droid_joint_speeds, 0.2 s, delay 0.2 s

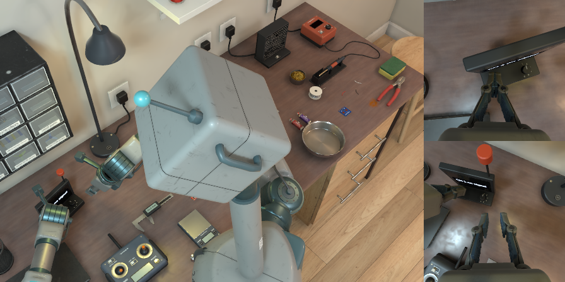R joints 118 34 -123 109 -115 52 78, 591 -127 111, 54 9 -84, 16 -99 0, 24. L joints 89 17 -95 76 -117 55 41, 667 -9 38, 47 -25 -85, -46 -89 0, 0. Torso joints 256. Base. Camera -76 373 1371, 28 -53 -80, -88 -48 1

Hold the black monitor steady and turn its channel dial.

[0.00, 0.00, 0.00, -0.01, 0.00, 0.00, 0.00, 0.75, 0.06, 0.01, 0.04, 0.03, 0.05, 0.07, -0.02, 1.00, 0.000, 0.000, 0.000, 0.00]
